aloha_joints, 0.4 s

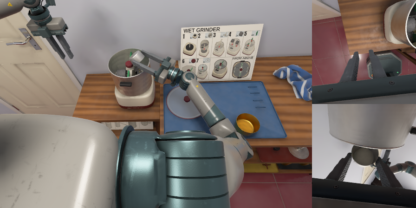R joints 18 32 -28 99 -49 34 -88, 641 -88 240, 46 87 18, -89 46 0, 67. L joints 93 43 -88 99 -88 93 -124, 623 246 286, 0 0 -100, 0 -100 0, 29. Torso joints 793. Base. Camera 26 -210 767, 55 6 -83, 1 -100 -6
[1.616, 0.750, -1.533, 1.732, -1.528, 1.631, -2.157, 0.22, 0.321, 0.566, -0.481, 1.727, -0.853, 0.585, -1.536, 0.53, 0.793, 0.000, 0.000, 0.000]

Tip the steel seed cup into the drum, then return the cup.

[1.616, 0.751, -1.533, 1.732, -1.528, 1.631, -2.157, 0.22, 0.321, 0.565, -0.484, 1.729, -0.854, 0.582, -1.535, 0.45, 0.793, 0.000, 0.000, 0.000]
